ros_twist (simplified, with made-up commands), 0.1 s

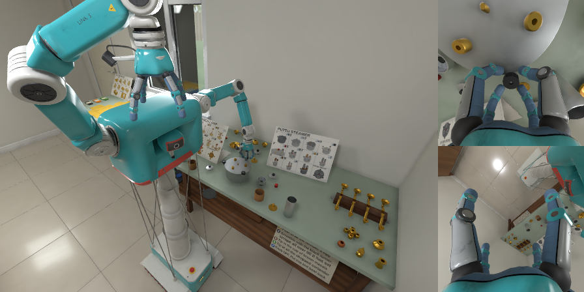R 365 -209 787, 0 0 -100, 0 100 0, 126, tips 0 -73 123, 72 0 123, 0 72 123, -72 0 123. L 193 555 111, 1 0 -100, -92 -39 -1, 38, tips 0 25 124, 25 0 123, 0 -26 124, -25 0 123. Base. Camera 753 -483 970, -51 66 -55, 79 61 0

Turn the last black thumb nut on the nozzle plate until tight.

right_twist: {linear: {x: 0.000, y: 0.000, z: 0.000}, angular: {x: 0.00, y: 0.00, z: 0.00}}
right_gripper: {position: 0.126}
right_thumb: {thumb_x: 0.000, thumb_y: 0.000, thumb_z: 0.000}
right_index: {index_x: 0.000, index_y: 0.000, index_z: 0.000}
right_middle: {middle_x: 0.000, middle_y: 0.000, middle_z: 0.000}
right_ring: {ring_x: 0.000, ring_y: 0.000, ring_z: 0.000}
left_twist: {linear: {x: 0.001, y: 0.005, z: 0.002}, angular: {x: 0.01, y: 0.00, z: 2.16}}
left_gripper: {position: 0.037}
left_thumb: {thumb_x: 0.000, thumb_y: 0.000, thumb_z: 0.000}
left_index: {index_x: 0.000, index_y: 0.000, index_z: 0.000}
left_middle: {middle_x: 0.000, middle_y: 0.000, middle_z: 0.000}
left_ring: {ring_x: 0.000, ring_y: 0.000, ring_z: 0.000}
cmd_vel: {linear: {x: 0.000, y: 0.000}, angular: {z: 0.00}}
